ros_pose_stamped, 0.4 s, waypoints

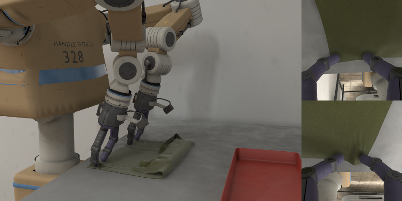R 186 -97 16, -31 1 -95, -4 -100 0, 25, tips 0 -21 146, 0 21 146. L 194 123 17, -31 2 -95, -4 -100 0, 40, tips 0 28 147, 0 -29 147. Base. Camera 559 -875 286, -30 94 -15, 95 30 0
right_pose: {position: {x: 0.1860, y: -0.0974, z: 0.0164}, orientation: {x: -0.987, y: 0.018, z: 0.157, w: 0.003}}
right_gripper: {position: 0.0253}
right_thumb: {thumb_x: 0.0000, thumb_y: -0.0212, thumb_z: 0.1460}
right_index: {index_x: 0.0000, index_y: 0.0208, index_z: 0.1464}
left_pose: {position: {x: 0.1941, y: 0.1228, z: 0.0170}, orientation: {x: -0.987, y: 0.019, z: 0.157, w: 0.005}}
left_gripper: {position: 0.0396}
left_thumb: {thumb_x: 0.0000, thumb_y: 0.0276, thumb_z: 0.1468}
left_index: {index_x: 0.0000, index_y: -0.0286, index_z: 0.1473}
base: {forward: 0.0000, left: 0.0000, turn_left: 0.000}

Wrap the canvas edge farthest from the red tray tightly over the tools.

right_pose: {position: {x: 0.1863, y: -0.0910, z: 0.0142}, orientation: {x: -0.987, y: 0.018, z: 0.157, w: 0.003}}
right_gripper: {position: 0.0113}
right_thumb: {thumb_x: 0.0000, thumb_y: -0.0132, thumb_z: 0.1459}
right_index: {index_x: 0.0000, index_y: 0.0137, index_z: 0.1462}
left_pose: {position: {x: 0.1943, y: 0.1159, z: 0.0160}, orientation: {x: -0.988, y: 0.019, z: 0.156, w: 0.004}}
left_gripper: {position: 0.0401}
left_thumb: {thumb_x: 0.0000, thumb_y: 0.0286, thumb_z: 0.1468}
left_index: {index_x: 0.0000, index_y: -0.0278, index_z: 0.1476}
base: {forward: 0.0001, left: 0.0000, turn_left: 0.000}
